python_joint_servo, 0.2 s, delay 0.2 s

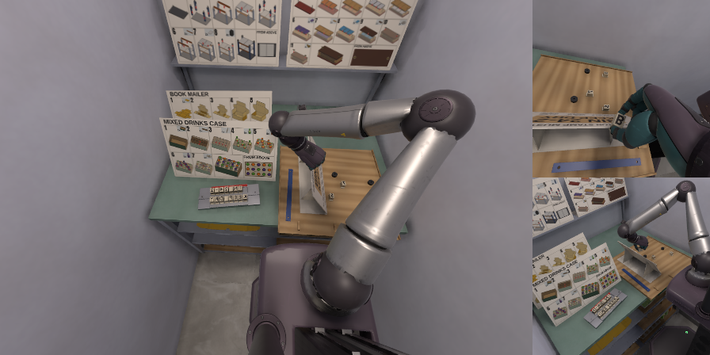R joints 29 50 67 106 111 -99 2, 471 1 249, 23 -12 -96, -42 -91 1, 9, tips 15 31 124, 15 64 125, 7 44 63, -10 43 56, -22 42 51. Torso joints 821. Base. Head 3 57. Camera 12 157 842, 54 3 -84, 5 -100 0
arm.servo_j([0.508, 0.880, 1.163, 1.848, 1.932, -1.726, 0.033])
arm.gripper.move(0.009)
arm.move_thumb(0.015, 0.031, 0.124)
arm.move_index(0.015, 0.064, 0.125)
arm.move_middle(0.007, 0.044, 0.063)
arm.move_ring(-0.010, 0.043, 0.056)
arm.move_little(-0.022, 0.042, 0.051)
torso.move(0.821)
base.move(0.000, 0.000, 0.000)
head.move(0.048, 1.001)

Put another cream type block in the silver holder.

arm.servo_j([0.103, 1.025, 0.966, 1.552, 2.325, -1.799, 0.524])
arm.gripper.move(0.000)
arm.move_thumb(0.017, 0.048, 0.118)
arm.move_index(0.017, 0.048, 0.120)
arm.move_ring(-0.010, 0.044, 0.055)
